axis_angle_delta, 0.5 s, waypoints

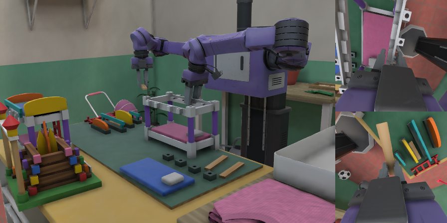R 370 -318 205, 2 2 -100, 89 -46 1, 20. L 355 4 175, 1 -25 -97, -100 -3 0, 33. Base. Camera 1152 918 440, -58 -78 -25, -80 60 -3

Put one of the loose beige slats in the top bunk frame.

right position: -1.3 15.5 4.0; rotation: 0.06 -0.03 -1.00 27.5; gripper: 0.0
left position: 1.8 5.2 6.2; rotation: 0.15 0.02 0.99 17.6
base: 0.0 0.0 0.0
